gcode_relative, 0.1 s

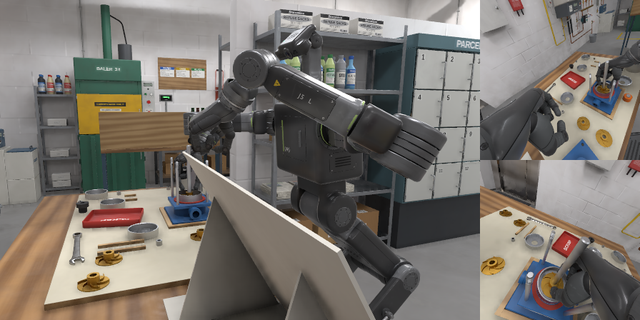R 437 -6 103, 3 29 -96, 100 -7 1, 14, tips 15 27 125, 15 67 125, 7 43 73, -10 40 66, -22 40 59. L 439 251 233, -17 -30 -94, -87 50 0, 2, tips 18 -34 107, 18 -59 108, 7 -44 74, -10 -40 66, -21 -39 60. Base. Camera 647 971 343, -35 -92 -16, -93 36 1

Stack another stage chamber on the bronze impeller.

T1 G91 G1 X0.2 Y0.0 Z3.5 A0.0 B0.0 C0.0 S13.9
T1 M100 (middle) -1.0 0.8 1.0
